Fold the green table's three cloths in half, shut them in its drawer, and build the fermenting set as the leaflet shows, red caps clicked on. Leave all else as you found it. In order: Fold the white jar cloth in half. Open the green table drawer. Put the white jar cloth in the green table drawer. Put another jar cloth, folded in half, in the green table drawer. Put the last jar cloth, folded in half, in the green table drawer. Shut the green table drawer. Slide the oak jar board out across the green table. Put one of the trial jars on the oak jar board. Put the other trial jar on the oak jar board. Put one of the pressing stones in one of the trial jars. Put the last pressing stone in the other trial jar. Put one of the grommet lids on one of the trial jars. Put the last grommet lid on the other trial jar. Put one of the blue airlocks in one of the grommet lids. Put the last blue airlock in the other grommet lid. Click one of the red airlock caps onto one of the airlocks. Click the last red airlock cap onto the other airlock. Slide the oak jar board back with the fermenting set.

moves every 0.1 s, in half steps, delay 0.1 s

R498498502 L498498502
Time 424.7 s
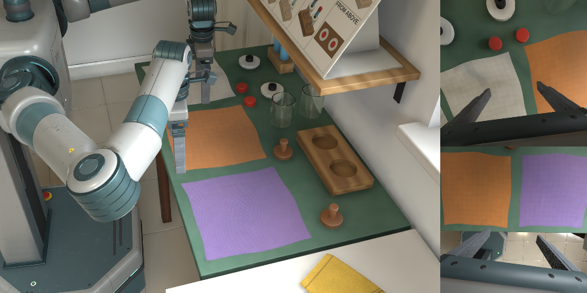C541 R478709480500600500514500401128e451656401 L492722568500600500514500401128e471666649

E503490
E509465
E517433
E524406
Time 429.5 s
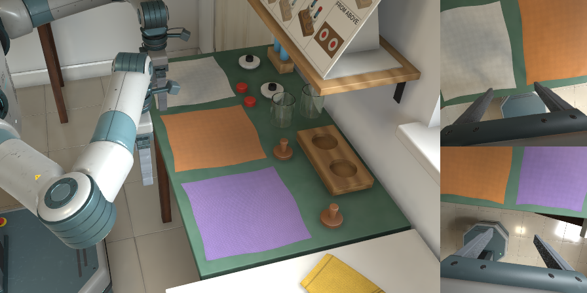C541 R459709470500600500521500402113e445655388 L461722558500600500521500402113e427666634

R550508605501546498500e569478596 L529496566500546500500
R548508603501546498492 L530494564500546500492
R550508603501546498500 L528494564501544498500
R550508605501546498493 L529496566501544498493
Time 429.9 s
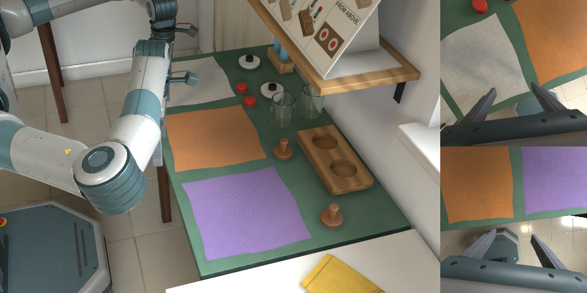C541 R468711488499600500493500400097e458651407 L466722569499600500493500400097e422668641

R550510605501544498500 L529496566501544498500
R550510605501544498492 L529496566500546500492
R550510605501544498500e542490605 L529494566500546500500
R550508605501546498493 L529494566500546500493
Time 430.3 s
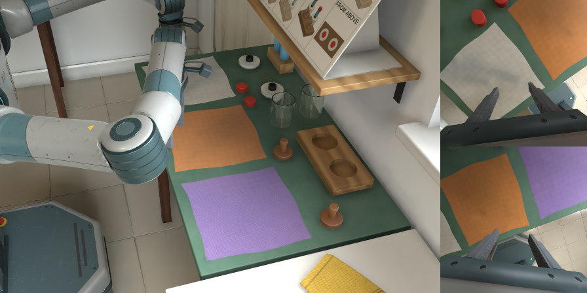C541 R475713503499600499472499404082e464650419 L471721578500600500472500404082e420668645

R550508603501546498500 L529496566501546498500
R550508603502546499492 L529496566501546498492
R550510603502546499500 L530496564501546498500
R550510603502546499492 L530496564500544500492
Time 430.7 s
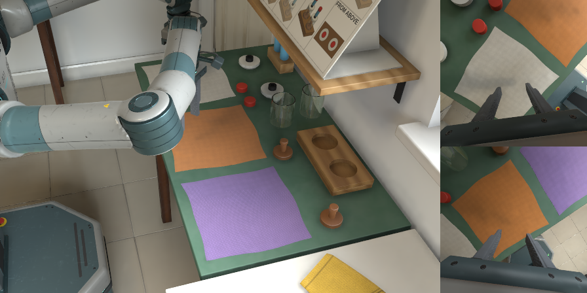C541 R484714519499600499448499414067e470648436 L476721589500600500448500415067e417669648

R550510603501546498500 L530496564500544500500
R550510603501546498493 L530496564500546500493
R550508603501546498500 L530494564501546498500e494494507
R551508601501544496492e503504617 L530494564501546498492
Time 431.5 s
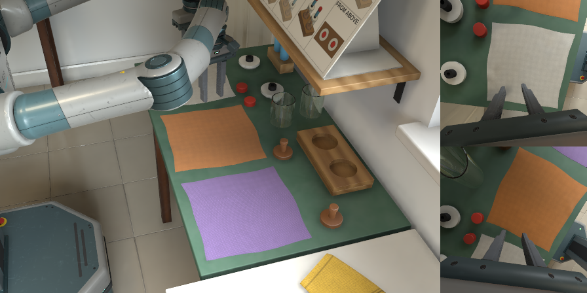C541 R500718553499600499413499450044e473650472 L486720610500600499413499450044e413668652

R528526557502520499500 L524520540502520499500
R525528553502516499500 L523524536502518499500
R523528550502516499500 L524524534502516501500
R523528550501516498500 L523526536500516500500
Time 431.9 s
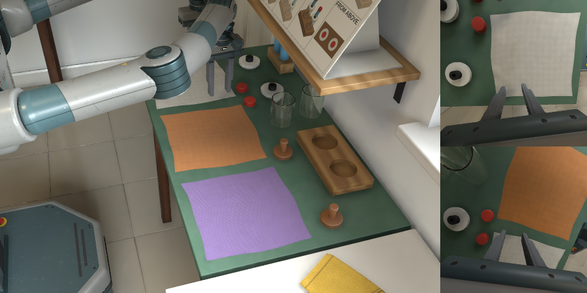C541 R505722563499600500407499463044e472653485 L490723617500600499407500463044e413670652

R523530550501516498500 L523526536500516500500
R520528547501514498500 L522524533501514498500
R516520533501510498500 L516516523501510498500
hold
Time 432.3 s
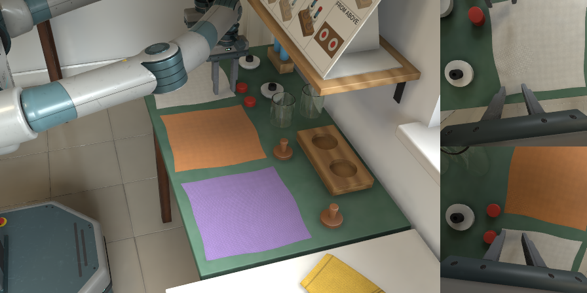C541 R510727573499600500404499472044e468658499 L495728624500600499404499472044e415672650

hold
hold
hold
L498498499
hold
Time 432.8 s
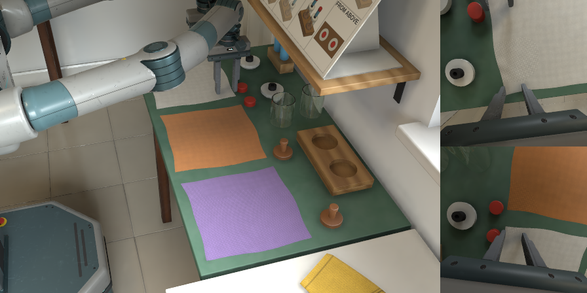C541 R511728574500600500404500473044e468659500 L496729625500600499404500473044e415672650

hold
R497496497 L497496497
R495496495 L497494495
hold
R497496495
hold
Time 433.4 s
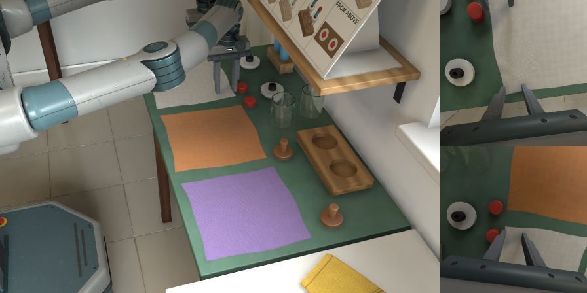C541 R510728574500600500404500473044e468659500 L495728625500600499404500473044e415672650

hold
R497504497 L496504499
R497510497 L497510497
R495514496 L496514499
R495516496 L497514497
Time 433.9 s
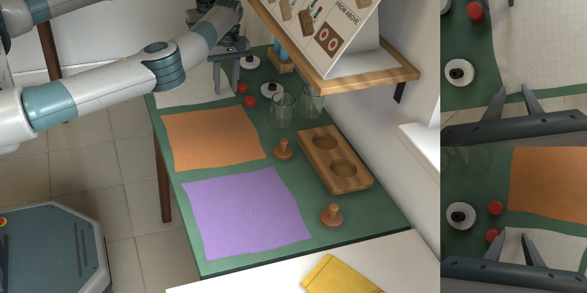C541 R510729574500600500404500473044e468659499 L495729625500600499404500473044e414672651

L497510497
hold
hold
hold
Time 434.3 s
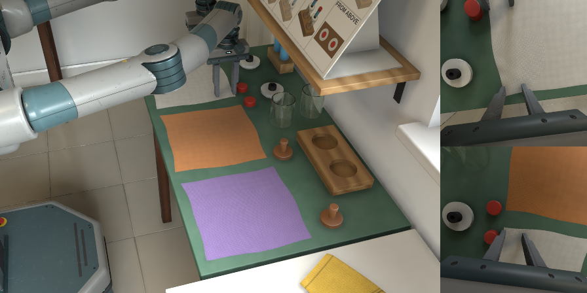C541 R510731574500600500404500473044e469660499 L495731625500600500404500473044e414673651

R498502499 L497504497
R498504499 L497506497
hold
hold
R499506498 L497508497
R499508498
L497510497
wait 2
R499504498 L497506497
R499502498500500500493 L497502497500500500493
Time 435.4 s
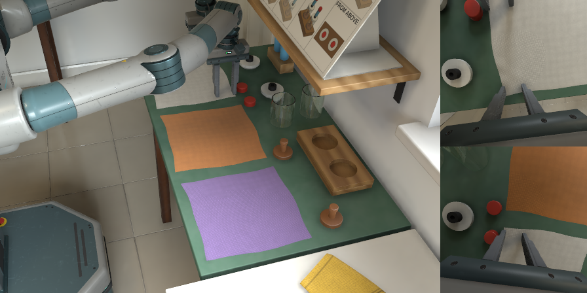C541 R510731574500600500404500473044e469660499 L495731625500600500404500473044e414674651

hold
hold
hold
R499502498500500500495 L499502498500500500496
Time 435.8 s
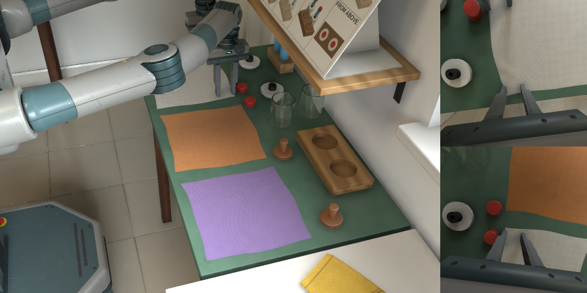C541 R510731574500600500404500473038e469660499 L495731624500600500404500473037e414674651

hold
R498502499500500500494 L499502498500500500493
hold
R497502497500500500494 L499502498500500500495
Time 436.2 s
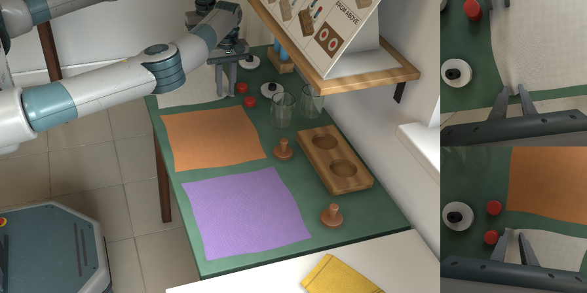C541 R510731574500600500404500473028e469660499 L495731624500600499404500473027e414674651

hold
R499502498500500500495 L499502498500500500494
hold
R499502498500500500494 L501502498500500500495
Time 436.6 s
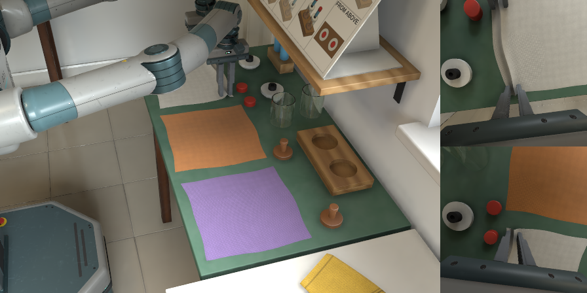C541 R510731574500600500404500473018e469660499 L495731624500600499404500473018e414674651

hold
R499502498502500501494 L499502498500502500493
R499502498502500501494 L499502498502502501493
R499502498500500500495
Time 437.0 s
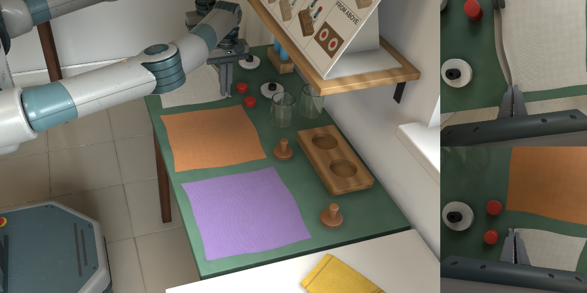C541 R510731574500600500404500473004e469660499 L495731624500600499404500473003e414674651

L499502498500500500495
hold
hold
hold
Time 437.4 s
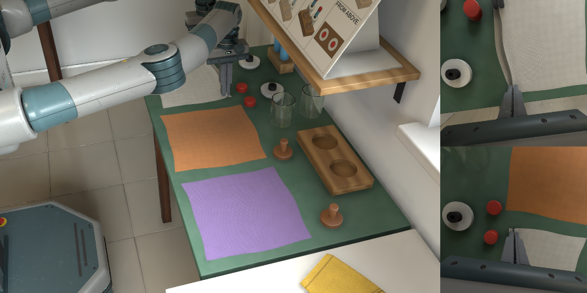C541 R510731574500600500404500473002e469660499 L495731624500600500404500473002e414674651

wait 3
R493482496501500498500 L495482496501500498500
R489462495501500496500 L489464495501500496500
R483446493502500494500 L483448493502500494500e489472511
R477442492504500493500 L477444492502500492500
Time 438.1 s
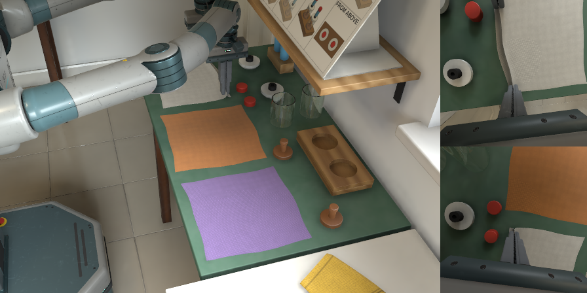C541 R509728574501600500404501473002e469659498 L494728624501600500404501473002e413673652

R474450491505500491500 L475448491503500490500
R474456491503500490500 L473454493503500490500
R472460490503500490500 L472460490503500490500
R470462490503500488500 L469462491503500488500
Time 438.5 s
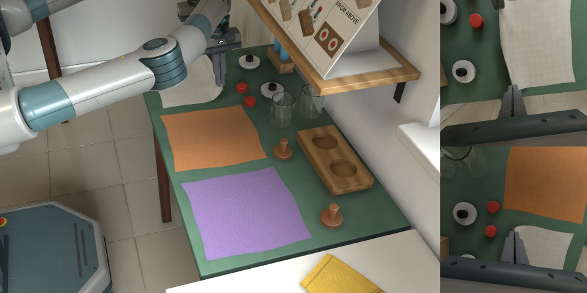C541 R505719572507600502404508473002e469651491 L490719623507600502404508473002e408668656

R466466488503500488500 L468466489504500487500
R464470488504500487500 L466470488504500487500
R462476487504500487500 L462474487504500487500
R460480487504500485500e498468468 L460480487504500487500
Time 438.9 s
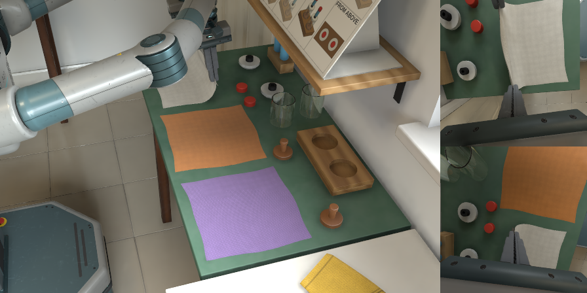C541 R500715571515599504405515474002e470646486 L485715622515599504405516473002e403667661

R458484486504500485500 L460484487504500485500
R458488486504500485500 L460488487504500485500
R458492486506500485500 L458494486504500485500
R458498486506500485500 L458498486504500485500
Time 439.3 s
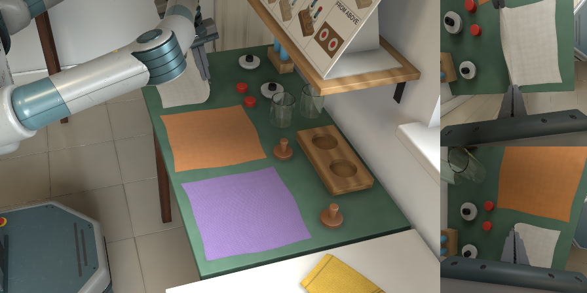C541 R494713569523597506406523474002e469641482 L479713620523597506406523474002e398667664

R458502486504500485500 L458502486504500485500
R458506488504500485500 L458506486504500485500
R458512488504500485500 L458510486504500485500
R460516487504500485500 L460514487504500485500
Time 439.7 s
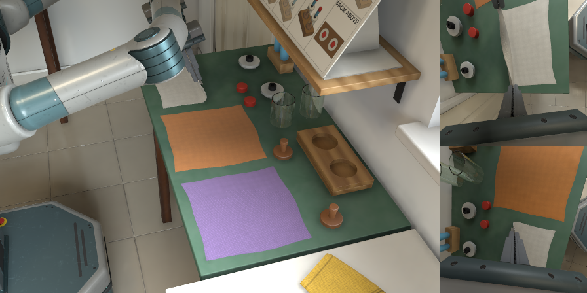C541 R488713568531595508409532475002e469638478 L473714618531595509409532475002e392668669

R460520487504500485500 L462518487504500485500
R462522487504500487500 L464522488504500485500
R464526488504500487500 L464526488504500487500
R466528488504500487500 L466528487503500488500
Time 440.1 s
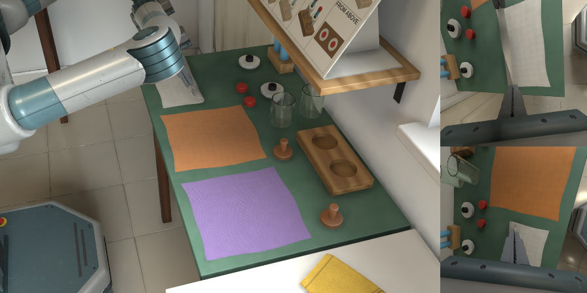C541 R482717566539592511412540476002e469637477 L467717617539591511412541475002e387671672

R467532491503500488500 L468532487503500488500
R469536491503500488500e501508513 L470534490503500488500
R474540491503500490500 L474538491503500490500e478522511
R477538492503500490500 L477538494502500492500e481522509
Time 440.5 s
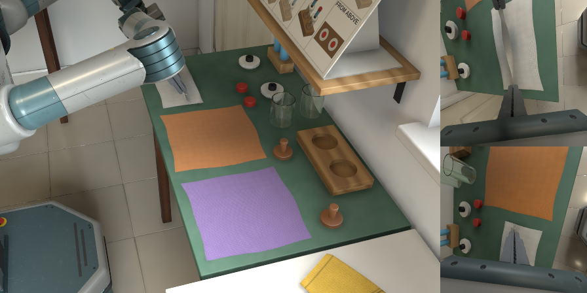C541 R477722565545588512415547476002e469638478 L462722615545588513415547476002e383674674

R483528493 L483528493502502494500e486516506
Le493508502
hold
hold
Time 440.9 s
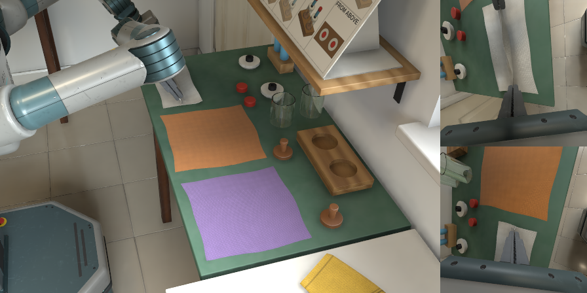C541 R475727564548587513416550477002e469639480 L460727614548587513416550477002e380676675

L499500498
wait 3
R495500496 L494498498
R491500495500500500510 L490500497501498498510
R489498495 L489498495
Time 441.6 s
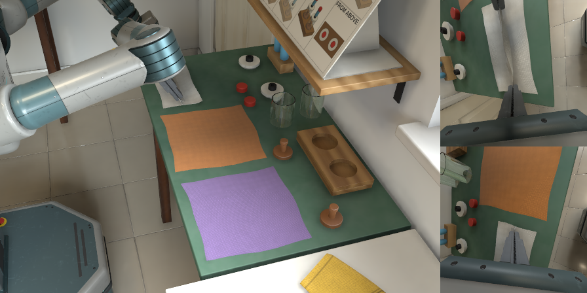C541 R474727564548587513416550477002e469640480 L459727614548587513416550477002e380677675

R491494495501500498520 L493494496500500500520
R495490496 L495490496
R497490497500500500513 L497488497500500500513
R496490499 L497490497
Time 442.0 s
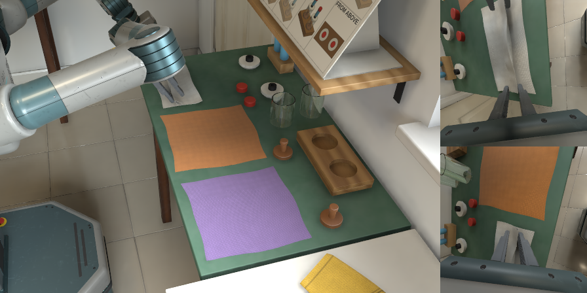C541 R473727564548587513417550477024e469639480 L458727614548587513416550477025e379676675

R496490499500500500513 L497490497500500500512
R497488497 L496490499
R495488496 L494488498
R487482494501500502500 L487482496499500502500
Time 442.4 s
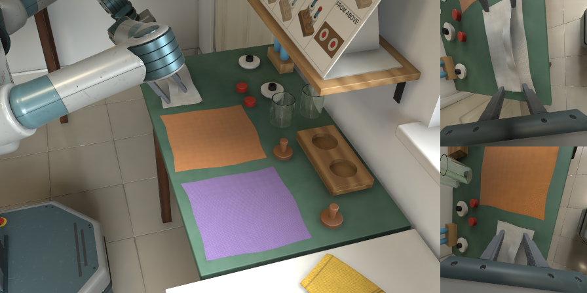C541 R473725564548587513417550477050e468638480 L458725614548587513416550477050e379676675

R477478492501500504500 L477476492499500504500
R472474490498500506500 L472472490498500506500
R468472489498500508500 L468470489498500508500
R468470489498500508500 L468470489500500508500
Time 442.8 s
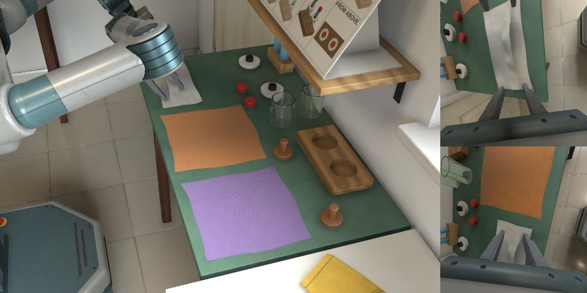C541 R470722563547587513416549477050e468636479 L455722613547588512416548476050e379674676

R468470489498500508500 L468470489500500508500
R468470489498500508500 L468470487498500508500
R470472490498500508500 L468472489498500508500
R477478494 L477478492
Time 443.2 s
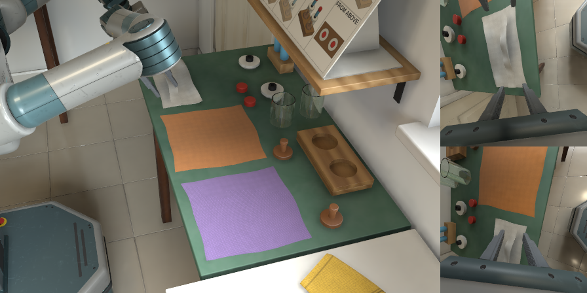C541 R465718561543589512414545476050e467633478 L450718612543590512414545476050e379671676

hold
R493494496
hold
R499498498
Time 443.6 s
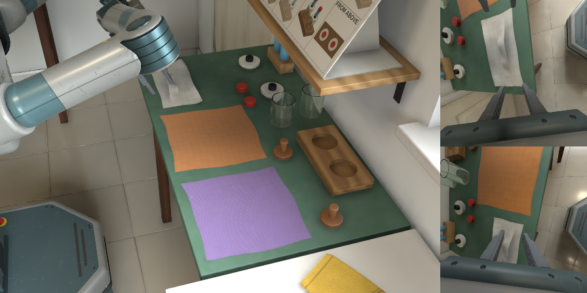C541 R462716561541591511413542476050e466632478 L448716611541591511413542476050e378669676

hold
R501498496499500502495 L501498498499500502490
R515498483498500506500 L516504494497500510500
R531498469497500512495 L533510486495500519488
R545496456496500515500 L547516482493500525500
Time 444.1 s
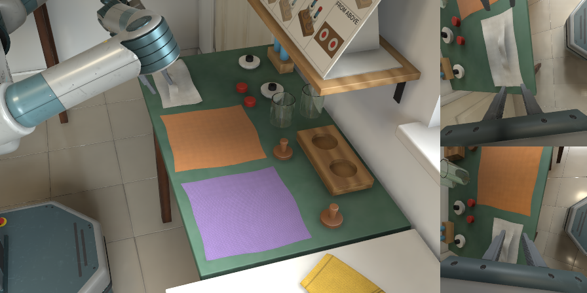C541 R463715560540591511412541476045e467632477 L448716611540591510412541475040e379669675

R549496451495500517495e512516433 L555518480492500529490
R551496450497500518500e510516434 L555518480492500529500
R549496449495500517495 L555518480492500529490
R551494450495500517500 L555518480492500529500
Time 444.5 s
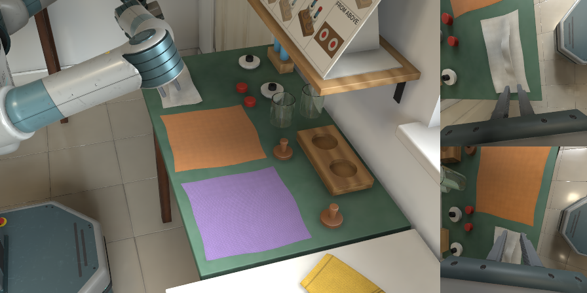C541 R470715553532594509409533475035e468634467 L457719609525597506407526474020e389670670

R551494450495500517495 L555518480494500529490
R551494450495500517500 L555516480494500529500
R552496448495500517500 L553516481493500527500
R562498442495500517500 L539520486495500519500
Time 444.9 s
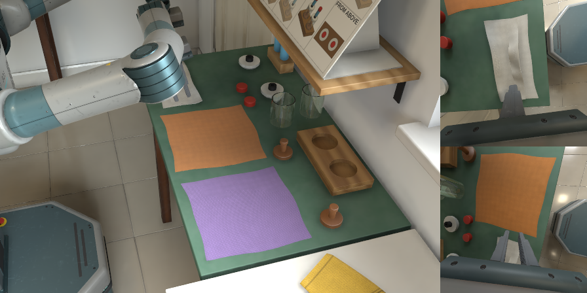C541 R479715546522597506406523474025e470637458 L466722606508600502404509473000e401670663

R570502434496500515500 L521526491
R578504428496500515500 L507532496e508512492
R579504426496500513500 L499532498
R570506434497500512500 L490522497
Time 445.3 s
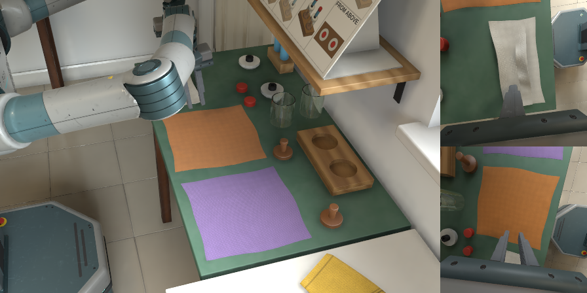C541 R490715536513599504405513473025e470641450 L471726604500600500404499473000e407672658

R559506446 L482512499
R548504455499500504500 L473504499
R542504460497500503500e500508485 L469500500
R540504461 L469498498
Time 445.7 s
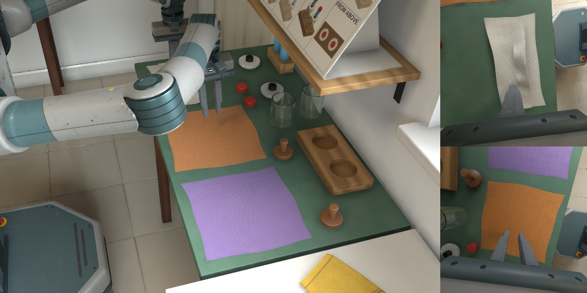C541 R500716527507600502404508473025e471645444 L469729604500600500404500473000e405673659

R540504461499500504500 L469498498
R542504462 L469498498
R542504462499502504500 L469498498
R541504464 L469498498
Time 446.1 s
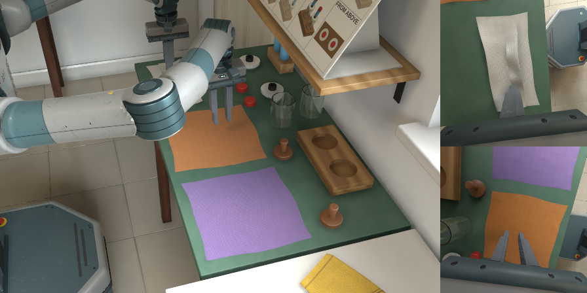C541 R507717521505600502404505473025e471646441 L464729604500600500404500473000e402673662

R539504463499500502500 L469498498
R540504461499500502500 L469498498
R540504461499500504500 L469498498
R542504462 L469498498
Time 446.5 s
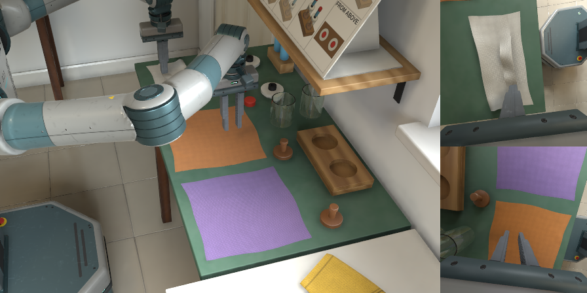C541 R514718515503600501404503473025e471648439 L460729604500600500404500473000e400674663

R542504462497500503500 L469498500
R542504462 L467498499
R539502463499500502500 L469498498
R526502472499500502500 L474490497
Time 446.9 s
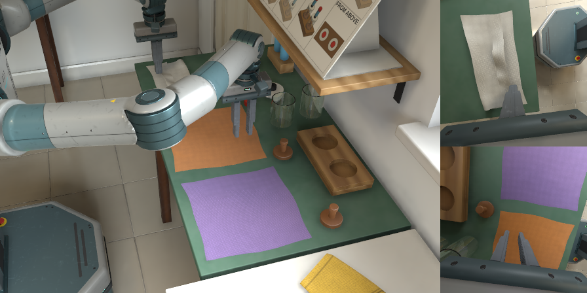C541 R522719509501600500404501473025e471651439 L454729603500600500404500473000e397674666

L478480496
L481470495
R501498498 L483466495
L483466495
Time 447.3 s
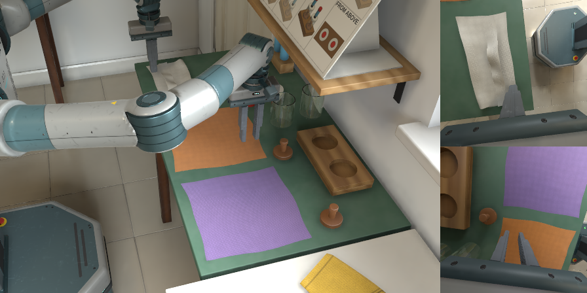C541 R524719506500600500404500473025e471651439 L451727603500600500404500473000e396673666

L483468495
hold
L492486498
hold
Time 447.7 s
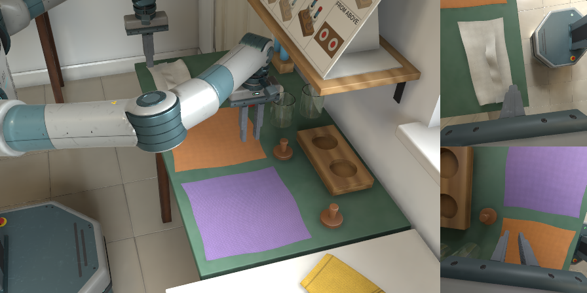C541 R524719506500600500404500473025e471651439 L449722602500600500404500473000e395670667

hold
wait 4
R498498501
hold
hold
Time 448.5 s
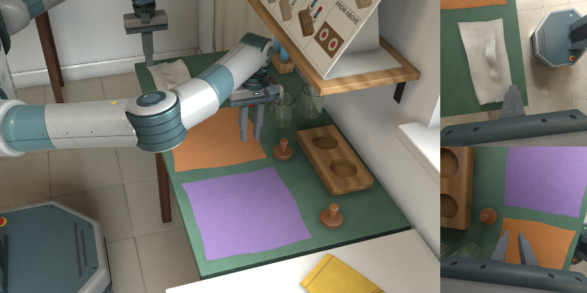C541 R524719506500600500404500473025e471651439 L449722602500600500404500473000e395670667

B496500500
B485499500
B471498500
B458497500
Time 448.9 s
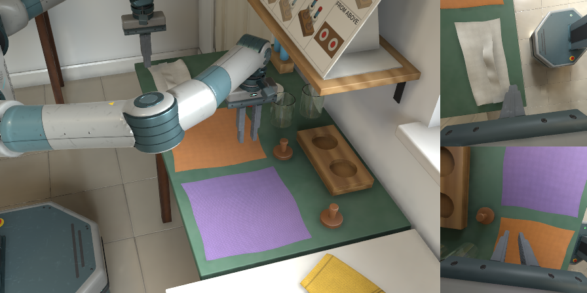C541 R519720505499600500404499473025e465651437 L443722601499600499404499473000e389670665

B448496499
B444496499
B445496500
B451496500
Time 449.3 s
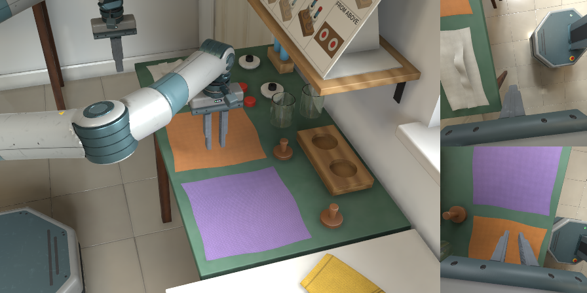C541 R496719496500600500404500474025e443651429 L420721592500600500404500473000e367670656

B462497500
B475498500
hold
hold
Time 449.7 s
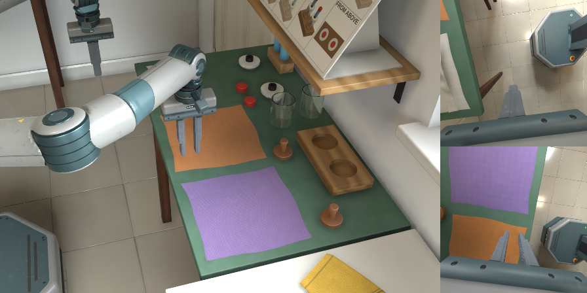C541 R484719492500600500404500474025e432652425 L409722588500600500404500473000e356670652

hold
hold
hold
hold
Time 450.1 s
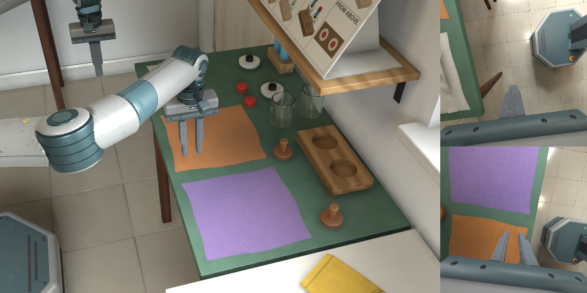C541 R485719492500600500404500473025e432651425 L410722588500600500404500473000e356670652

hold
hold
hold
hold
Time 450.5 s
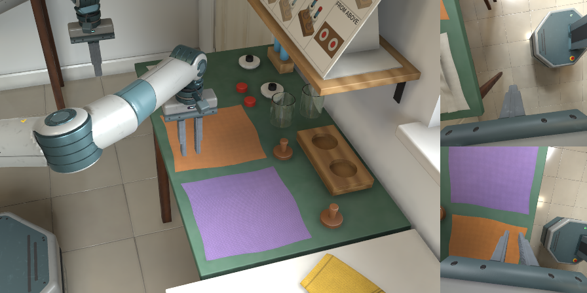C541 R485719492500600500404500474025e432651425 L410722588500600500404500473000e356670652

hold
L513506475492490490510
L528516452485482479509
L539522432480474474500
L542524424477472471504
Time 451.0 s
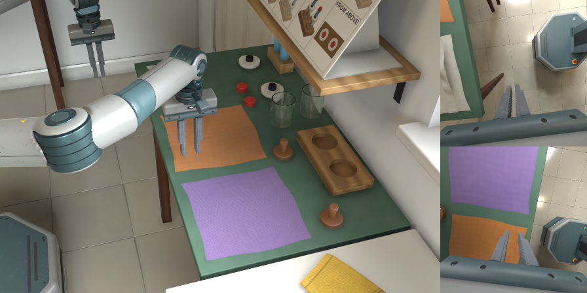C541 R485719492500600500404500474025e432651425 L412723584506600496405504468008e357673652

L544522423476470468500
L544522423476470468504
L546522423474470468500
L546522423474470468504
